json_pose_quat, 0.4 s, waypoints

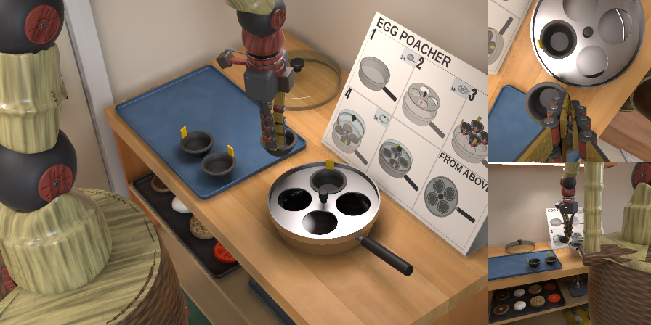R 465 211 148, 0 1 -100, -69 -72 -1, 2. Camera 64 -912 1125, 22 72 -65, 93 -36 -9
{"arm": {"position": [0.465, 0.211, 0.148], "rotation": [0.005, -0.928, 0.371, 0.001], "gripper": 0.002}}

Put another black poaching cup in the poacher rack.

{"arm": {"position": [0.472, 0.048, 0.142], "rotation": [0.003, -0.957, 0.289, -0.004], "gripper": 0.000}}
